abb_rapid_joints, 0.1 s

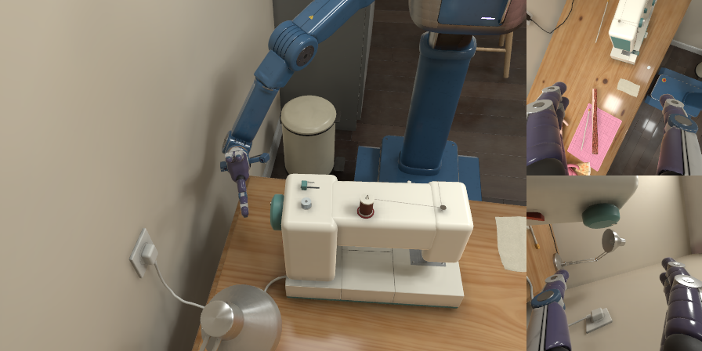R joints 75 39 47 135 -100 -147, 650 -507 214, 88 30 37, -33 -15 93, 126, tips 0 -75 145, 12 74 147, -12 74 147. L joints 172 9 92 11 -61 14, 565 209 551, 31 -30 -90, -91 -38 -19, 126, tips 0 75 145, 12 -74 147, -12 -74 147. Torso joints 774. Camera 1339 -217 1099, -62 -20 -76, -21 97 -9
T_ROB_R: MoveAbsJ [74.7,38.8,47.2,134.9,-100.0,-147.3], vmax, fine, tool0;
T_ROB_R: g_MoveTo 126.1;
T_ROB_R: Set_thumb [0.0,-74.9,145.4];
T_ROB_R: Set_index [11.5,74.1,146.9];
T_ROB_R: Set_middle [-11.5,74.2,146.6];
T_ROB_L: MoveAbsJ [171.8,9.0,91.7,10.8,-61.3,13.7], vmax, fine, tool0;
T_ROB_L: g_MoveTo 126.1;
T_ROB_L: Set_thumb [0.0,75.1,145.4];
T_ROB_L: Set_index [11.5,-74.1,146.5];
T_ROB_L: Set_middle [-11.5,-74.1,146.5];
Set_torso [774.1];

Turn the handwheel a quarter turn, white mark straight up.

Stop;
